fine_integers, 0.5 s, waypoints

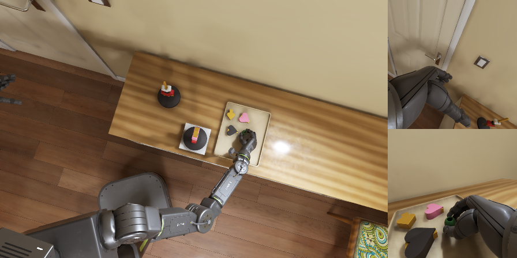R 268 -716 19, 73 -1 -69, 15 -97 17, 18, tips 14 24 104, 20 55 105, 5 56 105, -8 34 52, -17 33 47. L 564 38 490, 2 -85 -53, -97 -15 20, 81, tips 13 10 103, 18 -89 104, 3 -89 105, -11 -90 102, -24 -88 86. Base. Camera 192 -432 1357, 12 -4 -99, -27 -96 1
26774,-71559,1862,27780,3233,11995,1805,1357,2448,10411,2001,5452,10471,501,5575,10528,-808,3386,5201,-1749,3269,4681,56371,3798,48999,17729,-13600,7728,8060,1264,1029,10332,1775,-8899,10427,336,-8948,10526,-1056,-9013,10209,-2365,-8787,8575,0,0,0

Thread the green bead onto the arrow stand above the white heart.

25982,-69046,4072,27389,3070,10818,305,1357,3484,10119,1919,4981,10346,490,4898,10313,-807,3382,4975,-1760,3374,4390,56387,3779,48995,17728,-13596,7729,8060,1263,1029,10332,1775,-8898,10428,336,-8947,10526,-1057,-9014,10208,-2365,-8786,8575,3,3,2
